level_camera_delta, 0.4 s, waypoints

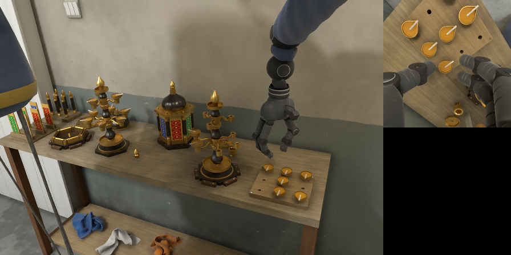R 240 515 877, 1 100 0, -94 1 -34, 37, tips 0 -30 177, 15 29 178, -15 29 178. Camera 643, -3 44 90, 100 6 0

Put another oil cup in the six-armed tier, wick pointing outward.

R522539463501558500500t500500500i500500500m500500500
